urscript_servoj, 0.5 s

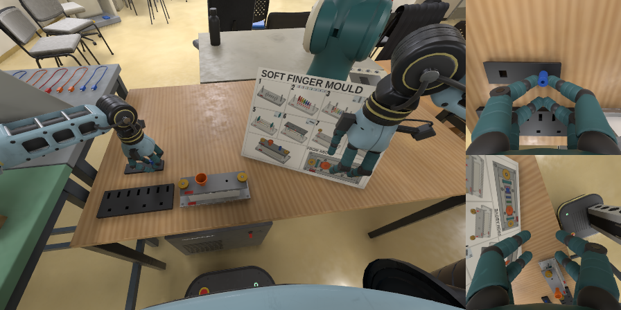R joints 80 82 -58 135 -75 106 76, 327 -285 206, 0 0 -100, -93 37 0, 36, tips 19 -26 131, 19 26 131, -19 26 131, -19 -26 131. L joints 90 47 -103 96 -91 78 -42, 497 217 40, 0 0 -100, 0 -100 0, 9, tips 19 12 130, 19 -13 131, -19 -6 128, -19 6 128. Torso joints 593. Base. Camera 127 -10 535, 60 -8 -79, -13 -99 0
servoj([1.3887, 1.4317, -1.0093, 2.3530, -1.3171, 1.8552, 1.3317]) # right
rq_move(173) # right
set_thumb([0.019, -0.026, 0.131]) # right
set_index([0.019, 0.026, 0.131]) # right
set_middle([-0.019, 0.026, 0.131]) # right
set_ring([-0.019, -0.026, 0.131]) # right
servoj([1.5769, 0.8275, -1.7893, 1.6675, -1.5925, 1.3581, -0.7257]) # left
rq_move(234) # left
set_thumb([0.019, 0.012, 0.130]) # left
set_index([0.019, -0.013, 0.131]) # left
set_middle([-0.019, -0.006, 0.128]) # left
set_ring([-0.019, 0.006, 0.128]) # left
set_torso([0.593])
set_base([0.000, 0.000, 0.0000])

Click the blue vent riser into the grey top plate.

servoj([1.3886, 1.4334, -1.0091, 2.3536, -1.3167, 1.8545, 1.3308]) # right
rq_move(174) # right
servoj([1.6042, 0.8237, -1.7736, 1.7055, -1.5774, 1.3921, -0.6876]) # left
rq_move(255) # left
set_thumb([0.019, 0.001, 0.126]) # left
set_index([0.019, 0.006, 0.123]) # left
set_middle([-0.019, 0.004, 0.123]) # left
set_ring([-0.019, -0.004, 0.123]) # left
set_base([0.000, 0.000, -0.0001])
